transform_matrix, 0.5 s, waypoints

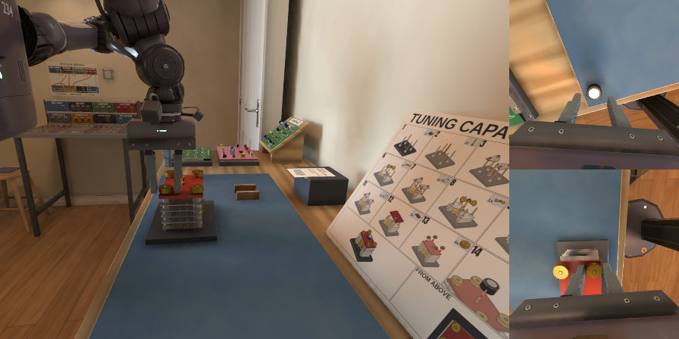R 369 -48 964, 0 0 -100, -100 6 0, 32. L 386 311 916, 0 0 -100, -49 -87 0, 46. Base. Camera 380 -562 1148, 29 91 -29, 96 -29 4
right matrix: -0.062 -0.998 -0.003 0.369 -0.998 0.062 -0.004 -0.048 0.004 0.003 -1.000 0.964; gripper: 0.032
left matrix: 0.871 -0.492 -0.004 0.386 -0.492 -0.871 0.001 0.311 -0.004 0.001 -1.000 0.916; gripper: 0.046
base: 0.000 0.000 0.000

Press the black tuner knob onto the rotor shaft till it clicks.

right matrix: 0.893 -0.451 0.000 0.370 -0.451 -0.893 -0.005 -0.049 0.002 0.004 -1.000 0.964; gripper: 0.000
base: -0.001 0.001 0.000
